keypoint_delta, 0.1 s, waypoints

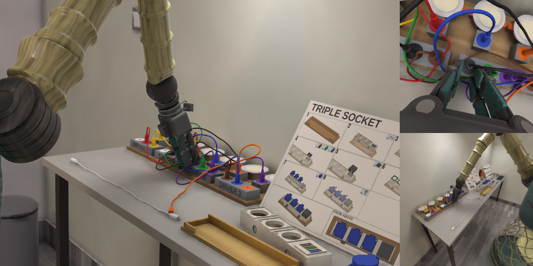R -15 519 1840, 34 91 23, 57 0 -82, 24. Camera 1422, 1 24 97, 100 -4 0

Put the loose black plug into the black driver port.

R490450490497500504503500497
